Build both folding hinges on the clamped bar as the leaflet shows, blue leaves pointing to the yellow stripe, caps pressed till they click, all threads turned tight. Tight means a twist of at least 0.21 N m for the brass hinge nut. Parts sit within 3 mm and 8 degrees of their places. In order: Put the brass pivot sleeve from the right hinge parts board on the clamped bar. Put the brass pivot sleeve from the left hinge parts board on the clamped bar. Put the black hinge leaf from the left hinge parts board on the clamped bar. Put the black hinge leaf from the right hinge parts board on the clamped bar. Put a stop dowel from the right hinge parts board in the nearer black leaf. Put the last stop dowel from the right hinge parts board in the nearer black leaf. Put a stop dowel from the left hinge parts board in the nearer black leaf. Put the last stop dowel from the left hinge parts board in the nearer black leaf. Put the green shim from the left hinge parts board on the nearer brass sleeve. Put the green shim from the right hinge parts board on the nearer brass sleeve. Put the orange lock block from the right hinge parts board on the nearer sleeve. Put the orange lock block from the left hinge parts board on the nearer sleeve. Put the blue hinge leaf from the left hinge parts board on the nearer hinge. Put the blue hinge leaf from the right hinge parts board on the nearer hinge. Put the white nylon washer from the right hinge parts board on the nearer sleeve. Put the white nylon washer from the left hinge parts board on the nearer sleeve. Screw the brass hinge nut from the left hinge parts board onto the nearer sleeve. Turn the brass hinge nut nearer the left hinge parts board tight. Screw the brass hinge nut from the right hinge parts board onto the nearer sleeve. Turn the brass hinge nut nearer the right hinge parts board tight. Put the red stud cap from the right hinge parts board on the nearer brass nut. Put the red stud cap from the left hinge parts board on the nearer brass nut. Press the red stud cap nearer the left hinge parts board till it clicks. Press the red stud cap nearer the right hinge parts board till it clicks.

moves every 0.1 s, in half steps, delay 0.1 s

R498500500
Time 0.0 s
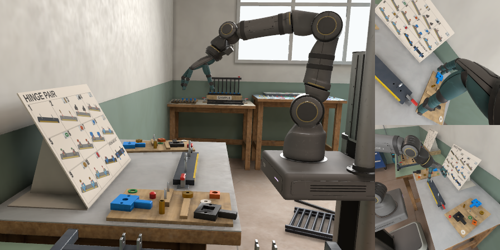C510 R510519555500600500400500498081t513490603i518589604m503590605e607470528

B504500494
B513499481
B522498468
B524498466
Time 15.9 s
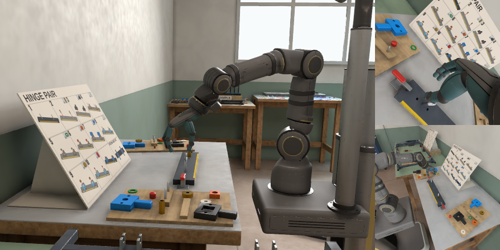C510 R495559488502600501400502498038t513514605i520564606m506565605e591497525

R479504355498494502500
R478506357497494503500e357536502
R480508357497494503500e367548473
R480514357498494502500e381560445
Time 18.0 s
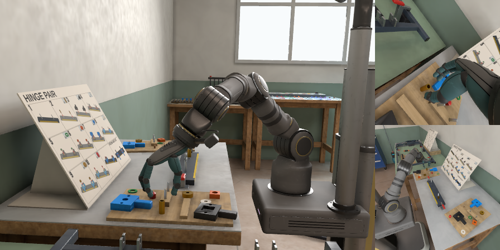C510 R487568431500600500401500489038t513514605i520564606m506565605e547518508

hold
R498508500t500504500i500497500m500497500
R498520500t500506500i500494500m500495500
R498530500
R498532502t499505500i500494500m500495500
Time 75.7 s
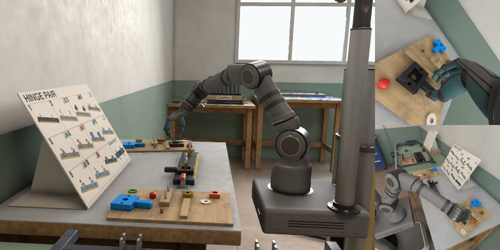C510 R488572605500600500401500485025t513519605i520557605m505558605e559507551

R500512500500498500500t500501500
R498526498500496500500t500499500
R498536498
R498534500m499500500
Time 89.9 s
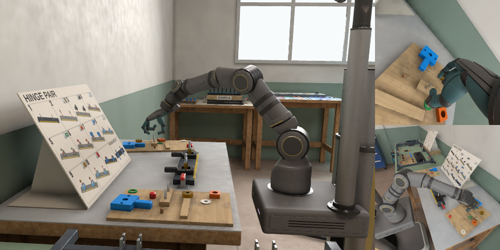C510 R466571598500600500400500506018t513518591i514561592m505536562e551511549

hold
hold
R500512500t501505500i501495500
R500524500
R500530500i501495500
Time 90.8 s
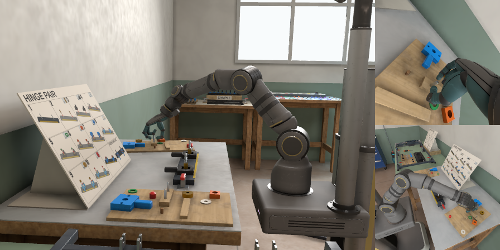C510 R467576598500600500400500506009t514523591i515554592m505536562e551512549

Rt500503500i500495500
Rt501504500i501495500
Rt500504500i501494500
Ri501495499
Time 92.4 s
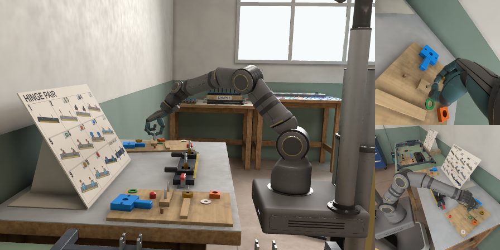C510 R467571597500600500400500506000t515529590i516543592m505537556e552511549

R548440423500476502500
R563448397500472502500
R570458385500472502500
R573470381500470502500
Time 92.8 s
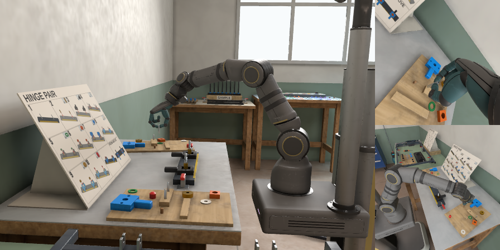C510 R473561587498600500400498494000t515529590i516543592m505537554e561504544

R575480378500470502500
R577486378498470502500
R576490376498470502500
R576494376498470502500
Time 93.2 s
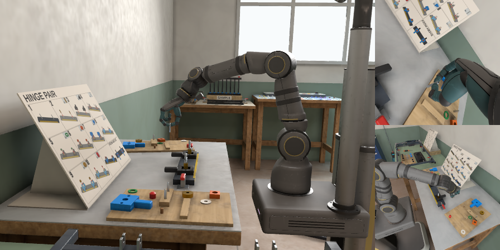C510 R485557567496600501403496478000t515529590i516543592m505538554e578498537

R573500379498470502500
R566512393498472502500
R554524412498476500500e566506499
R534538443
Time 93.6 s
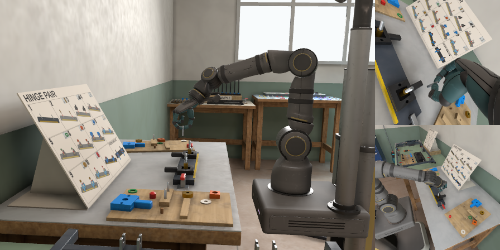C510 R497557547494600500408494462000t515529590i516543592m505538554e595497533

R518550471
R504552491
R500550498
R498538500500500500500
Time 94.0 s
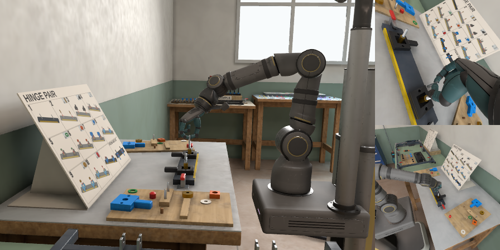C510 R501564540494600499410494456000t515529590i516543592m505538554e599498534

R498528502
R498514502
hold
hold
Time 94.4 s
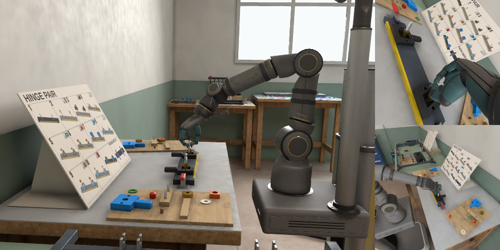C510 R501569540494600499410494456000t515529590i516543592m505538554e597497534

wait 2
R500502502502500500500
R502504502504500501500
hold
R500504502
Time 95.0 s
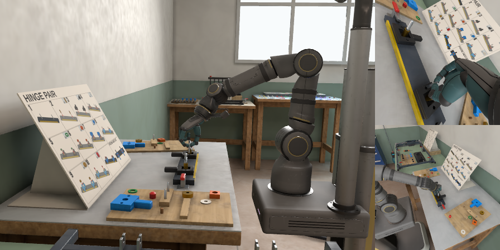C510 R502570540494600500410494456000t515529590i516543592m505538554e597497534

R498504502
R498506500
R498506500
R500506500
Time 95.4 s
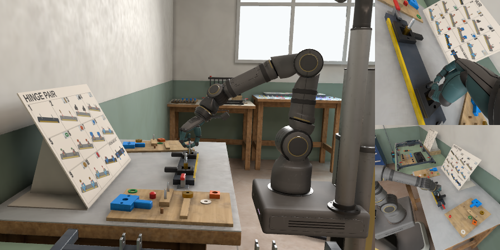C510 R502571540493600501411494456000t515529590i516543592m505538554e597497534

R500506500
R500508500
R498510500
R496514501
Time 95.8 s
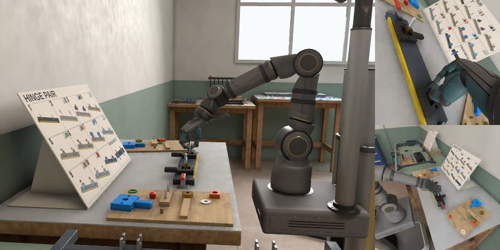C510 R502572540493600501410494456000t515529590i516543592m505538554e597497534

R496514501
R498516500
R500514502
R500514502
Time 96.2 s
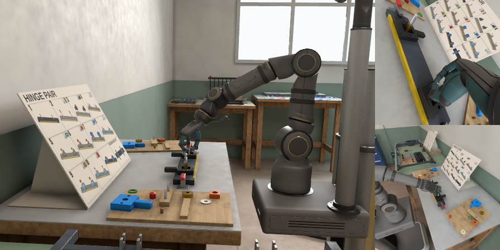C510 R501574540493600501411494456000t515529590i516543591m505538554e595497535

R498512502
hold
hold
hold
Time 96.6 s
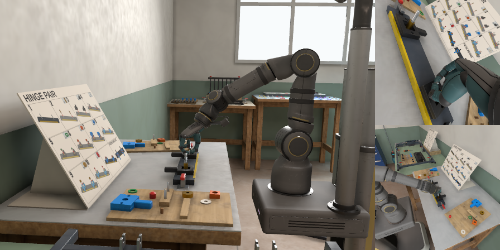C510 R501576540493600501410494456000t515529590i516543592m505538554e595497535

hold
Rt501502499i500498499
Rt500499500i500501500
R500502500
R500498500t500498500i500502500
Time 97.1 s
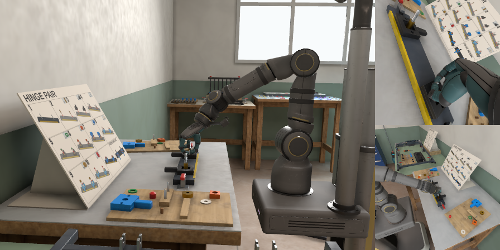C510 R501576540493600501410494456000t515528590i516544592m505538554e594497535

R500486500t500498500i500502500
R498470500t500496500i500504500
R498444502t499491501i498511500m500499503
R497426505t499489500i498515500m500500505
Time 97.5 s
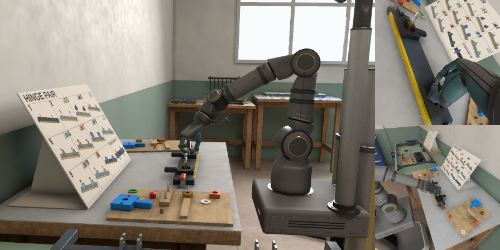C510 R502575540494600501411494456003t515526590i516546592m505538554e595497535

R487430524500506498500t499492500m500500505
R474446547500514498500t500498500m500500505
R455470582499524496500
R441484608499530496500t500501500
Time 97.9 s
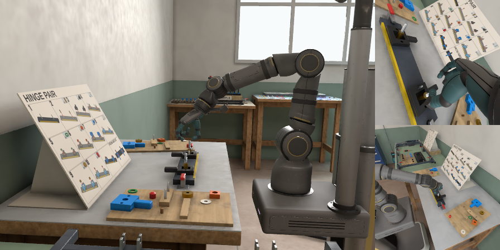C510 R500564543494600501409495458020t514517591i514561592m505537560e597497534

R432494626499534496500m500500501
R429498631500536498500m500500501
R430502633500536498500
R430504633500536498500
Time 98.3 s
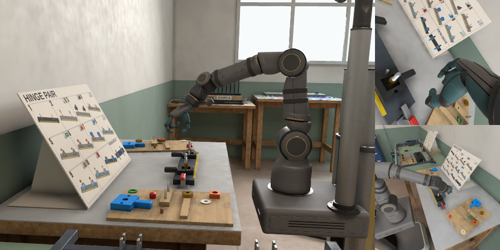C510 R490562561497600501403497475019t514518591i514561592m505537562e584497536

R430508633500536498500
R430510633502536498500
R429514631500536498500
R431518629500536500500
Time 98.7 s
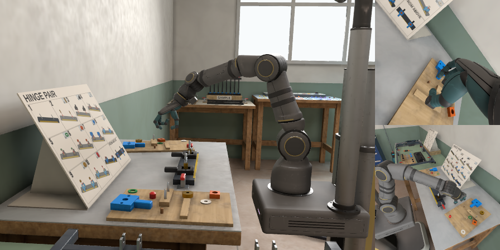C510 R479562583499600500400499495019t514518591i514561592m505537562e566501540

R437524617500534500500
R445528601500530500500
R460532575500522500500
R471534552500518500500
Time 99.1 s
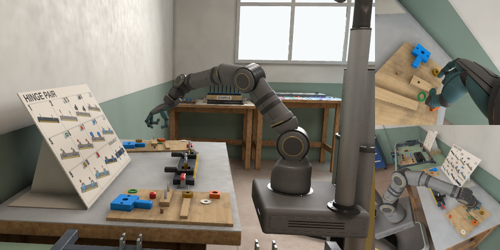C510 R469566603500600500401500515019t514518591i514561592m505537562e551511549

R484528530
R491520514500508500500
R497512505
hold
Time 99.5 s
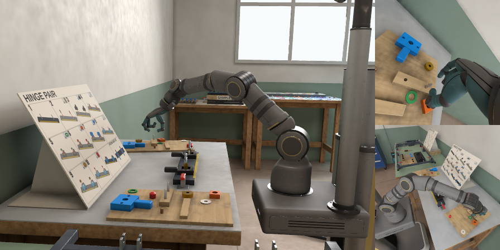C510 R465571610501600500403501523019t514518591i514561592m505537562e546517552

hold
hold
hold
R498510500t500505500i500495500
R498522500
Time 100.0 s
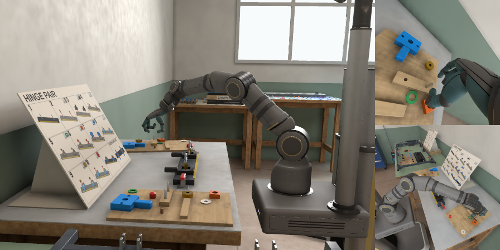C510 R465572610501600500403501524019t514518591i514561592m505537562e546517552

R498528500i500495500
R500524500i501495500
R500516500i501495500
Rt501501500i501495500
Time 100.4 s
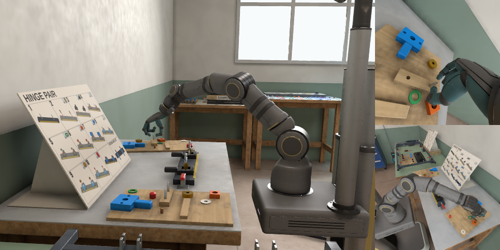C510 R465576610500600500403501524011t514523591i515555592m505537562e546518553

Rt501502500i501495500
Rt500503500i500495500
Rt500504500i500495500
Rt500504500i500495500
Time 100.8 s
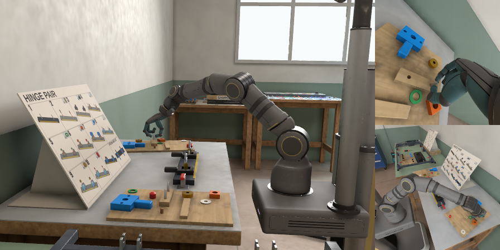C510 R465576610500600500403500524005t515525591i515549592m505537562e546518553

Rt500504500i500495500
Ri501495499
Rt500504499
Rt500501499i500498499
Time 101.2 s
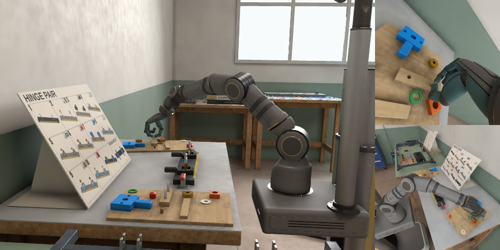C510 R465576610500600500403501524000t514528591i516544592m505537562e546518553

Rt501503498i501497498m500500498
R500498500m500500497
R500496500t501504498i501495497
R500492500m500500497
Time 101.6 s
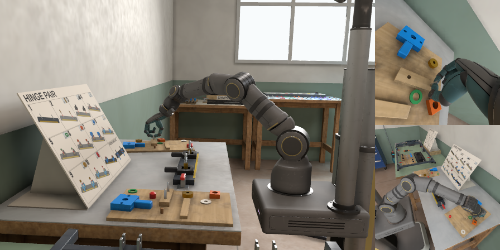C510 R465576610500600500403501524000t515529590i517544592m505537560e546518553

R500488500i500496498m500500497
R500482500
R500476500m500500497
R502470500500500502500
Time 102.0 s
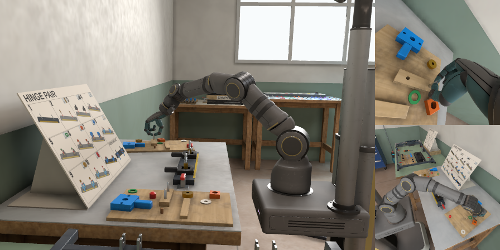C510 R465574610501600500403501524000t515529590i516543592m505537557e546517553

R505458493500496502500
R514446480500490502500
R532438450500482502500
R552438420500476502500m500501499
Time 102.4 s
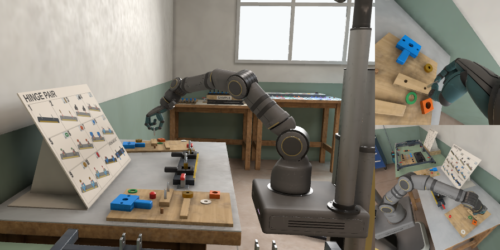C510 R466567609499600500402499521000t515529590i516543592m505537555e547516552

R568448394502472502500
R576460382500470502500
R581472377500470502500
R580480375500470502500
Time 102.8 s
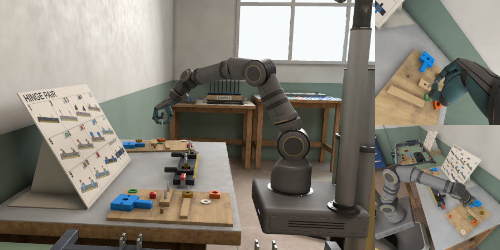C510 R476559592498600501400498505000t515529590i516543592m505538554e561504544

R582486375500470502500
R580490375500470502500
R582494375498470502500
R579500377498470502500
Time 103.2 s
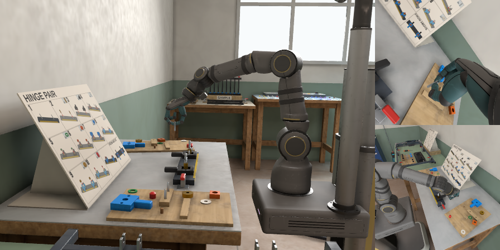C510 R490557571495600501401495489000t515529590i516543592m505538554e580498537

R571512389498472500500
R559524407500476500500
R538538442
R520550471
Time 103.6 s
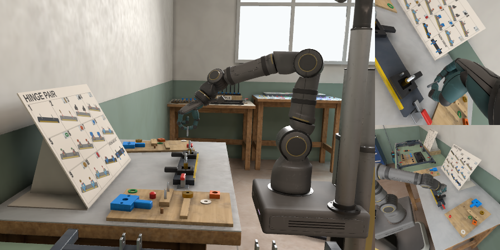C510 R501559553494600501404494474000t515529590i516543592m505538554e598497534

R504552491
R500550498
R498538500
R500528502
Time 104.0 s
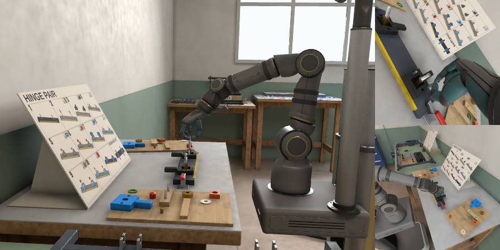C510 R502567551494600500404494472000t515529590i516543592m505538554e599498534

hold
hold
R498502500
hold
hold
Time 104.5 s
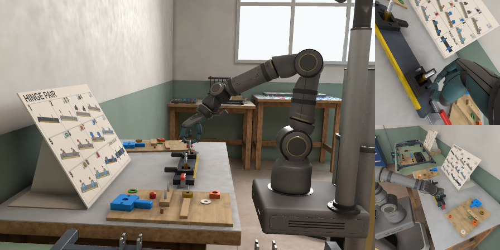C510 R502570551494600500404494472000t515529590i516543592m505538554e598497534

hold
R498500502496498501500
R501502504492498500500
R501504504490498500500
R500506502
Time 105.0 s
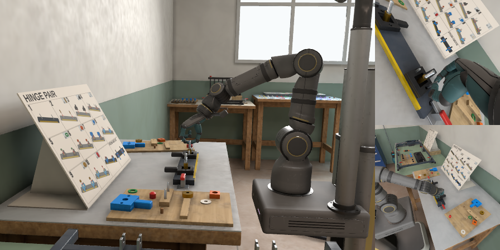C510 R502570551494600499404494472000t515529590i516543592m505538554e597497535

hold
R498506500
R498506500
R498506500
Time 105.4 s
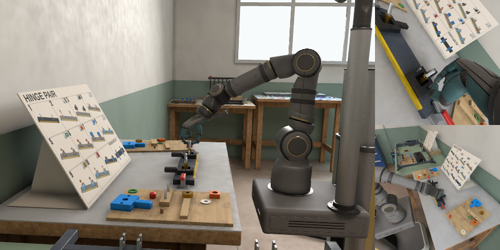C510 R503571551494600495404493472000t515529590i516543592m505538554e596497535

R498506500
R500508500
R500510500
R500512500
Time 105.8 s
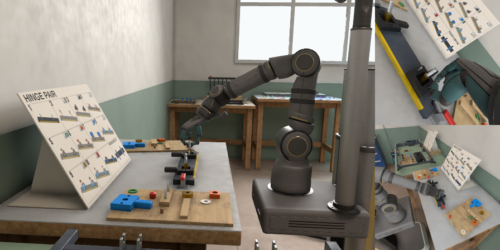C510 R502572551494600495404493472000t515529590i516543592m505538554e596497535

R498512500
R498514502
R498514502
R500516502
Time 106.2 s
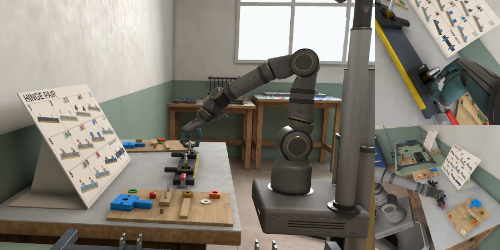C510 R502574551494600496404493472000t515529590i516543592m505538554e595497535

R500514500
hold
hold
hold
